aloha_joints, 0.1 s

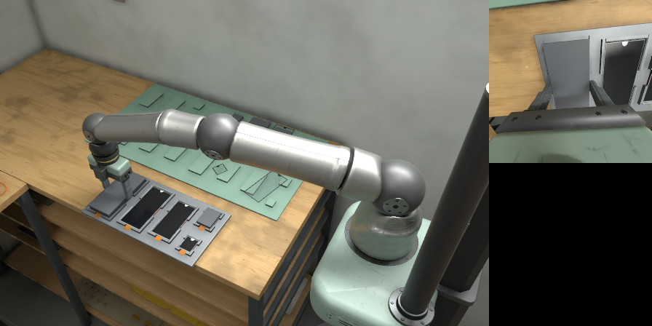R joints -16 76 -23 37 24 71 92, 753 115 37, -1 -1 -100, -100 1 1, 73. Torso joints 590. Base. Camera -19 728 990, 36 -63 -69, -87 -49 -1
[-0.286, 1.320, -0.406, 0.653, 0.413, 1.230, 1.613, 0.67, 0.590, 0.000, 0.000, 0.000]

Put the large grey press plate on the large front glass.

[-0.285, 1.326, -0.404, 0.657, 0.414, 1.219, 1.611, 0.58, 0.590, 0.000, 0.000, 0.000]
